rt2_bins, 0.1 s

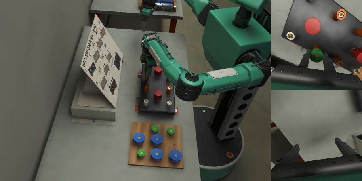R 402 -402 170, 0 0 -100, 61 79 0, 110. L 503 -59 100, 0 1 -100, -1 100 1, 36. Base. Camera 945 1016 1151, -23 -65 -72, -96 28 5

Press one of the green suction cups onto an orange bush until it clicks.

0 128 128 128 128 128 128 0 127 128 125 128 128 128 190 128 128 128
